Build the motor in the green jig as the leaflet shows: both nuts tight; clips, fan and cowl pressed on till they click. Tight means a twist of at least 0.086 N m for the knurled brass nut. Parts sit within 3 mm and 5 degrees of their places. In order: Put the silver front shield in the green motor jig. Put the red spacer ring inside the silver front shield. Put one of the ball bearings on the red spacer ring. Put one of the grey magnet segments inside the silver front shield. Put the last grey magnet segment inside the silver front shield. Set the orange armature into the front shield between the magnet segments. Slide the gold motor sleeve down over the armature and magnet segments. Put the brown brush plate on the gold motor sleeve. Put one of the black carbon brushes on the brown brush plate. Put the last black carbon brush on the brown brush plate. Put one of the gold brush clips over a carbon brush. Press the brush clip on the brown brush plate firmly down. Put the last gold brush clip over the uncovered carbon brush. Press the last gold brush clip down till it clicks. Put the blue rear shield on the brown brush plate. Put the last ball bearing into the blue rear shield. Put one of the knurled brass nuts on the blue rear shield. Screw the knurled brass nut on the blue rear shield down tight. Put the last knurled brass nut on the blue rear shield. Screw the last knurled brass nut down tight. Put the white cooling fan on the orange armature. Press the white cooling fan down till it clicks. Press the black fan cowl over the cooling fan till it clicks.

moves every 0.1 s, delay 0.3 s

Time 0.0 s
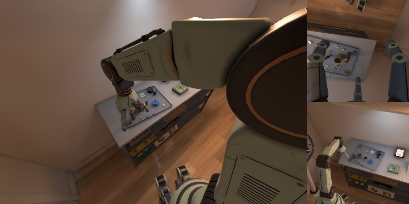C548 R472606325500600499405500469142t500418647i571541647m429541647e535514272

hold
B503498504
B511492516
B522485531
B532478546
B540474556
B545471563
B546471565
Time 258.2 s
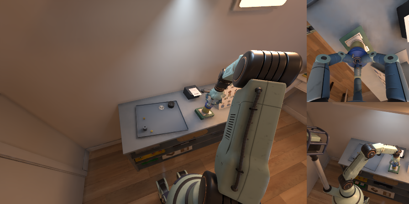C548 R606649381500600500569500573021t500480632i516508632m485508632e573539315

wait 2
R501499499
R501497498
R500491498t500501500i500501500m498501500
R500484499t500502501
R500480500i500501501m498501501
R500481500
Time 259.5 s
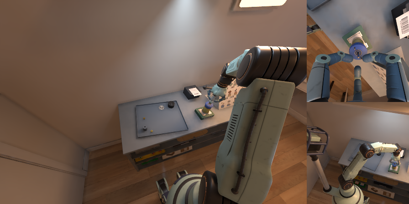C548 R606640380500600500568500573026t500479633i518510633m482510633e572535311

R482492498500506500500t500504498i495497497m505497497
R467493497500509500500t500501499i498499499m502499499
R456497496500511500500t500503499i496498498m504498498
R449499495500513500500t500499502i502501502m498501502
R447500494500514501500t500499501
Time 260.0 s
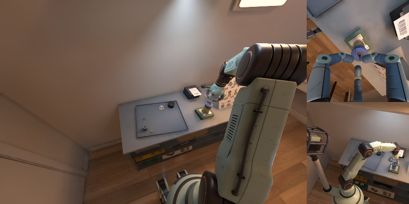C548 R601638379501600500573499568020t500482631i515509631m484509631e570534310

R447500494500513501500
R447500495500513501500
R448500495500513501500
R448500495500514501500
R448500495500514501500
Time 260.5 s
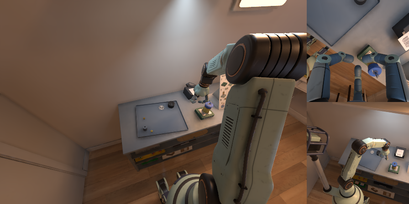C548 R573637376501600500587499549023t500481632i517510633m483510633e557527305

R448500495500513501500
R448500495500513501500
R448500495500514501500
R447501495500514501500
R448501495500513501500
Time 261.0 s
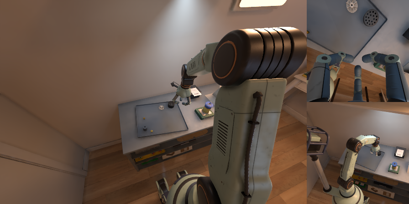C548 R544637373501600500597499525023t500481632i517510633m483510633e547525301

R448503494500513501500
R449506495500514501500
R448510495500514501500
R449514495500514500500
R452519495500513500500
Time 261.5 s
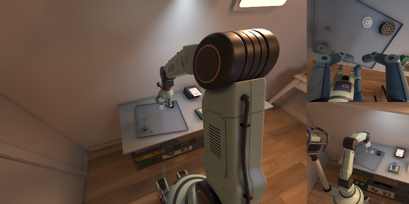C548 R516638369500600500600500500023t500481632i517510633m483510633e537525301

R455525496500513501500
R461533497500514501500
R467540497500514501500
R477545497501513501500
R486546498501512501500
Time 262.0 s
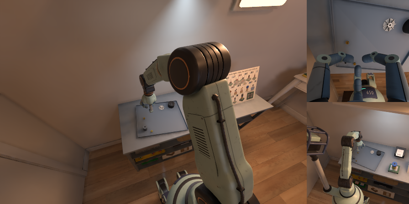C548 R490649366501600500597499474023t500481632i517510633m483510633e524532305

R494537499500509501500
R498526500500505501500
R500514500
hold
hold
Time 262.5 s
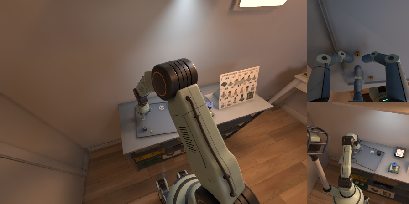C548 R481670365501600499589499454023t500481632i517510633m483510633e514545313

hold
R500508499
R499515499
R499515499
R500510500
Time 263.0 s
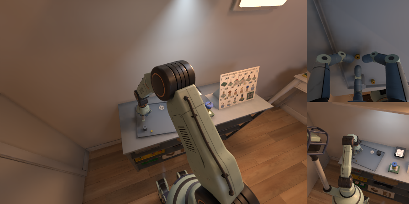C548 R481673365500600500589500454023t500481632i517510633m483510633e514547315

R500506500
R500502500
hold
hold
Rt500505500i496497500m504497500
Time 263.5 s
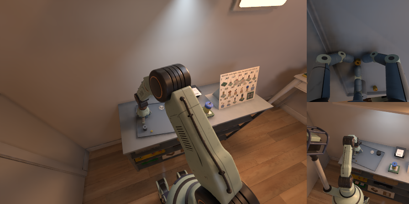C548 R481679365500600500589500454023t500481632i517510633m483510633e512551317

hold
Rt500505500i495497500m505497500
Rt500504500i496498500m504498500
Rt500503498i494497496m506497496
Rt500508494i488493490m512493490
Rt500511491i484491486m516491486
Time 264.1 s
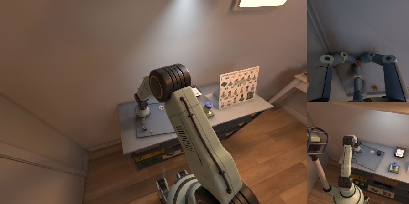C548 R481679365500600500589500454013t500486632i513507633m487507633e512551317

Rt500509494i487493490m513493490
Rt500507495i488494491m512494491
Ri488494492m511494492
Rt500507496
Ri489494492m511495493
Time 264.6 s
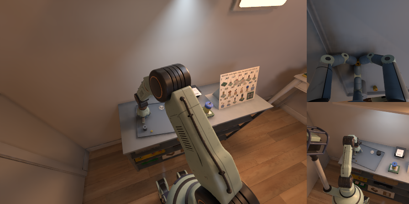C548 R481679365500600500589500454008t500488631i511506631m489506631e512551317

R500497500
R500492500
R500488500t500506496i489495493m510495493
R500487500
R500490500i490495493
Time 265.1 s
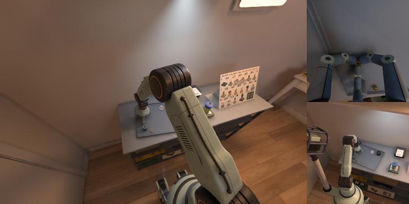C548 R481678365500600500589500454009t500488631i511506631m489506631e512550317

Rm509495494
hold
hold
hold
R501490500
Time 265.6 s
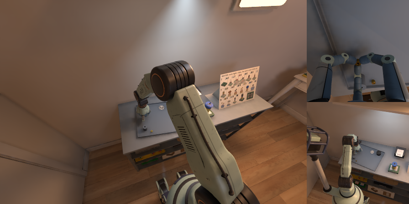C548 R480673365500600500589500454009t500488631i511506631m489506631e513547315

R502477500
R508463501
R514454502500499500500
R523452503
R532456503500499499500
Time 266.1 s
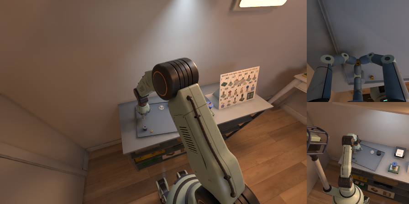C548 R481667365500600500589500454009t500488631i511506631m489506631e515545313

R540464504500499499500
R546471505499498500500
R550479506
R553483506500499499500
R554488506500499499500
